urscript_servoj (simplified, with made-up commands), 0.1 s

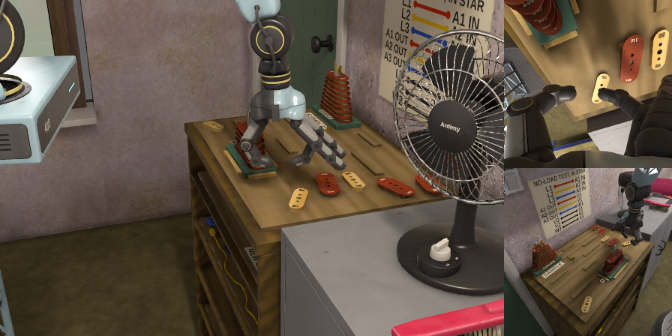R joints -41 43 -23 121 39 20 -3, 585 187 79, 7 -4 -100, 98 -18 7, 35, tips 0 -31 158, 30 124 158, 0 27 160, -30 123 159. Torso joints 645. Camera 443 -1026 642, 6 90 -42, 100 -7 -1
servoj([-0.7166, 0.7505, -0.4087, 2.1160, 0.6797, 0.3406, -0.0462])
rq_move(196)
set_thumb([0.000, -0.031, 0.158])
set_index([0.030, 0.124, 0.158])
set_middle([0.000, 0.027, 0.160])
set_ring([-0.030, 0.123, 0.159])
set_torso([0.645])

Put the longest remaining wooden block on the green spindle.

servoj([-0.6143, 0.7912, -0.3623, 2.0923, 0.7260, 0.2939, -0.0667])
rq_move(195)
set_thumb([0.000, -0.031, 0.157])
set_index([0.030, 0.125, 0.156])
set_middle([0.000, 0.028, 0.160])
set_ring([-0.030, 0.126, 0.156])
